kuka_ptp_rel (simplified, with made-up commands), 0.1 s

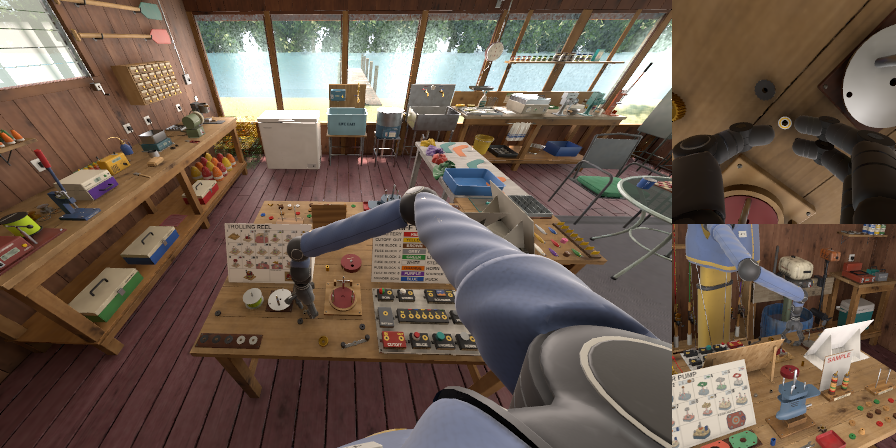R joints 73 29 -109 95 -64 -17 138, 681 -110 8, 0 0 -100, 96 28 0, 22, tips 0 -23 158, 15 21 160, -15 22 160. Torso joints 922. Base. Camera 138 -38 936, 72 -28 -63, -37 -93 0

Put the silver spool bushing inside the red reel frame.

PTP_REL {A1 -0.20, A2 -0.10, A3 -0.06, A4 -0.19, A5 0.11, A6 -0.23, A7 -0.08}
GRIP(12.9)
SET_thumb({thumb_x 0.0, thumb_y 3.0, thumb_z 0.0})
SET_index({index_x 0.0, index_y -2.6, index_z -0.1})
SET_middle({middle_x 0.0, middle_y -2.6, middle_z -0.1})
